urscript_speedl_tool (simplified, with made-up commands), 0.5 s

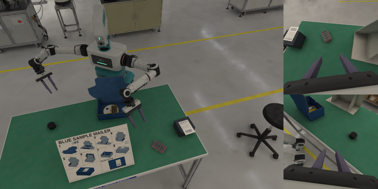R -747 1038 1049, 42 82 -39, -67 0 -74, 40. L -29 1065 735, 36 87 -34, -78 8 -62, 74. Base. Camera 1182, -1 72 69, 100 1 0

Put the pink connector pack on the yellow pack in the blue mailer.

right: speedl(in_tool([0.000, 0.000, 0.000, 0.00, 0.00, 0.00]), a=5)
right: rq_move(175)
left: speedl(in_tool([0.200, -0.032, 0.118, 0.18, 0.39, -0.42]), a=5)
left: rq_move(92)
set_base([0.000, 0.000, 0.000])
